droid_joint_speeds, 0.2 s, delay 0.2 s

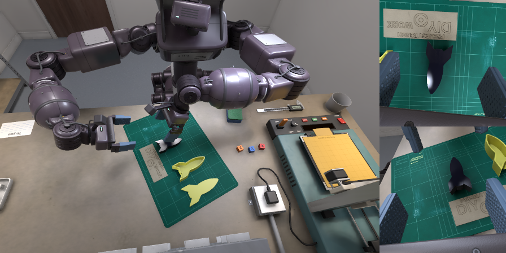R joints 82 91 -41 99 -21 73 -82, 683 -268 135, -19 91 -36, 98 21 -1, 94. L joints 132 41 -74 102 -93 65 17, 673 -144 135, 18 -47 -86, -96 -26 -6, 94. Torso joints 74. Camera 1021 -121 682, -53 10 -84, 11 99 4

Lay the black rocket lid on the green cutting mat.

[0.12, -0.39, -0.07, -0.42, -0.14, 0.21, -0.07, 0.00, -0.07, -0.29, -0.09, -0.41, 0.10, 0.07, -0.24, 0.00, -0.001]
